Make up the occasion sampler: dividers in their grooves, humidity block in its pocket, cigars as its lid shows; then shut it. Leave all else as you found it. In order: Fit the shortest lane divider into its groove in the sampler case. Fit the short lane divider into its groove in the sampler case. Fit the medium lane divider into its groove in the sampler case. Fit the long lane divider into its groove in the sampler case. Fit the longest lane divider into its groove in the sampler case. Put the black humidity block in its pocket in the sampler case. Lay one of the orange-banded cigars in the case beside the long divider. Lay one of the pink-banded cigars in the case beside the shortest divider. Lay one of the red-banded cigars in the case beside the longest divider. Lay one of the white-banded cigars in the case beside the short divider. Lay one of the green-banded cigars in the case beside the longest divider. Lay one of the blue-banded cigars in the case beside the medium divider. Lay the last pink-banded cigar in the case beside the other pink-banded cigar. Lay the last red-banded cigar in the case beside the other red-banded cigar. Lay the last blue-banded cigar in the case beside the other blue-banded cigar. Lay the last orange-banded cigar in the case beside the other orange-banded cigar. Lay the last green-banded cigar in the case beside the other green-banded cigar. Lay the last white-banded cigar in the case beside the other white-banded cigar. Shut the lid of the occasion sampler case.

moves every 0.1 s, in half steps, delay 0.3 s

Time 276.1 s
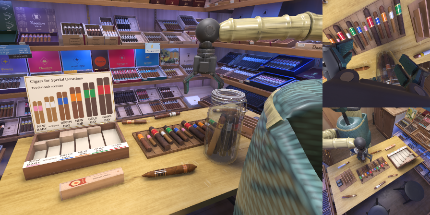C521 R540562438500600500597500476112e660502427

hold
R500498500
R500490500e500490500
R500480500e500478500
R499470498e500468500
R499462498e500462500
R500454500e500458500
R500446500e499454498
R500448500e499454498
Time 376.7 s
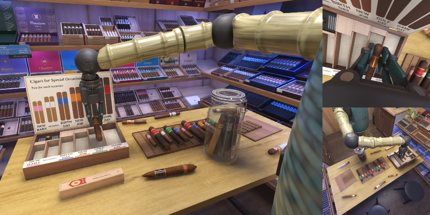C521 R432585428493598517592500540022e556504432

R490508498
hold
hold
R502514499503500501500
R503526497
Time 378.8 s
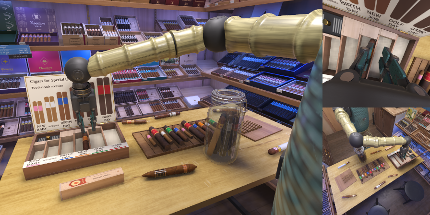C521 R432590427495598520592496539027e551505430

R609508526492500482500
R609510528492502482500
R609510528494502481497
R604512526494500481500
R595518521493500483500e556508509
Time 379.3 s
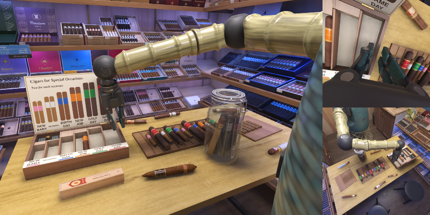C521 R461592435510598515590485540024e571504436

R565528516495502487500
R536536509
R512524502
hold
hold
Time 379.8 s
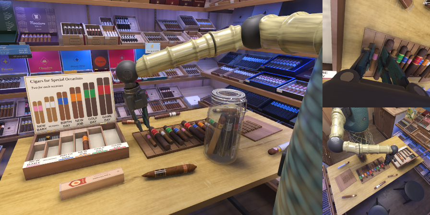C521 R481597440521597510589476540021e583504438

hold
R503516501
R508530503499498498500
R510534502
R507528501
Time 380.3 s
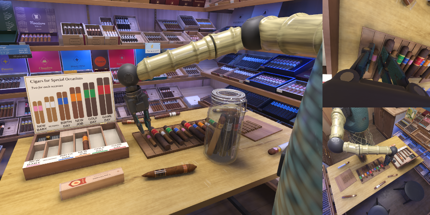C521 R481599440522597510588476540021e583505438

R503516501
R497504499499500503500
R498504501495500513500
R501506502490500524500
R505508502486500530500
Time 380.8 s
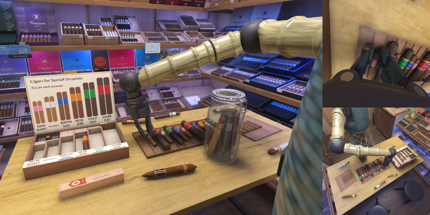C521 R483606441522597510588476541021e583508438

R505506502486500530500
R504504500493500518500
hold
hold
R499502498500500500493
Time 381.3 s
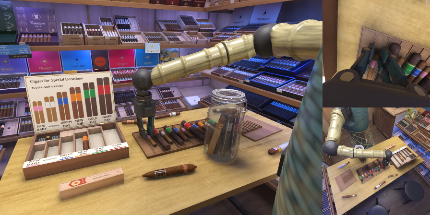C521 R484606441501600501591499542021e596511439

hold
R500502500
hold
R500498500
R500482500500500500496e504496500
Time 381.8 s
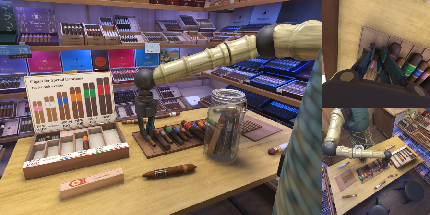C521 R484607441500600500591500542017e598512439

R497458499e504488500
R490434498e504478500
R479424491503500501500
R450442480505500502500
R420460470507502501500
R402480463507502501500
